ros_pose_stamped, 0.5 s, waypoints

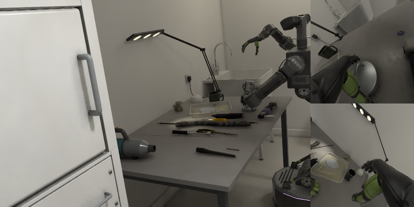R 418 -178 422, 30 7 -95, 92 24 31, 85, tips 15 -3 124, 21 97 125, 4 97 125, -12 97 121, -28 98 106. L 401 -15 26, 0 0 -100, -51 86 0, 96, tips 15 24 116, 21 -119 116, 4 -120 117, -12 -120 113, -28 -117 93. Base. Camera -306 2299 713, 54 -81 -23, -84 -53 -14
right_pose: {position: {x: 0.4183, y: -0.1783, z: 0.4222}, orientation: {x: 0.605, y: 0.781, z: 0.120, w: 0.099}}
right_gripper: {position: 0.0848}
right_thumb: {thumb_x: 0.0148, thumb_y: -0.0028, thumb_z: 0.1240}
right_index: {index_x: 0.0211, index_y: 0.0972, index_z: 0.1253}
right_middle: {middle_x: 0.0040, middle_y: 0.0967, middle_z: 0.1253}
right_ring: {ring_x: -0.0122, ring_y: 0.0972, ring_z: 0.1213}
right_little: {little_x: -0.0278, little_y: 0.0980, little_z: 0.1055}
left_pose: {position: {x: 0.4013, y: -0.0146, z: 0.0255}, orientation: {x: 0.266, y: -0.964, z: 0.002, w: 0.000}}
left_gripper: {position: 0.0960}
left_thumb: {thumb_x: 0.0151, thumb_y: 0.0241, thumb_z: 0.1158}
left_index: {index_x: 0.0208, index_y: -0.1185, index_z: 0.1160}
left_middle: {middle_x: 0.0041, middle_y: -0.1195, middle_z: 0.1167}
left_ring: {ring_x: -0.0124, ring_y: -0.1201, ring_z: 0.1131}
left_little: {little_x: -0.0285, little_y: -0.1167, little_z: 0.0926}
base: {forward: 0.0000, left: 0.0000, turn_left: 0.000}

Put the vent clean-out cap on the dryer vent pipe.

right_pose: {position: {x: 0.4183, y: -0.1782, z: 0.4221}, orientation: {x: 0.605, y: 0.781, z: 0.120, w: 0.099}}
right_gripper: {position: 0.0849}
right_thumb: {thumb_x: 0.0149, thumb_y: -0.0022, thumb_z: 0.1240}
right_index: {index_x: 0.0212, index_y: 0.0970, index_z: 0.1253}
right_middle: {middle_x: 0.0040, middle_y: 0.0963, middle_z: 0.1253}
right_ring: {ring_x: -0.0122, ring_y: 0.0969, ring_z: 0.1213}
right_little: {little_x: -0.0278, little_y: 0.0981, little_z: 0.1055}
left_pose: {position: {x: 0.4019, y: -0.0156, z: 0.0168}, orientation: {x: 0.266, y: -0.964, z: 0.002, w: 0.000}}
left_thumb: {thumb_x: 0.0151, thumb_y: 0.0261, thumb_z: 0.1149}
left_index: {index_x: 0.0208, index_y: -0.1195, index_z: 0.1159}
left_middle: {middle_x: 0.0041, middle_y: -0.1197, middle_z: 0.1169}
left_ring: {ring_x: -0.0125, ring_y: -0.1201, ring_z: 0.1131}
left_little: {little_x: -0.0287, little_y: -0.1173, little_z: 0.0919}
base: {forward: 0.0000, left: -0.0002, turn_left: 0.000}
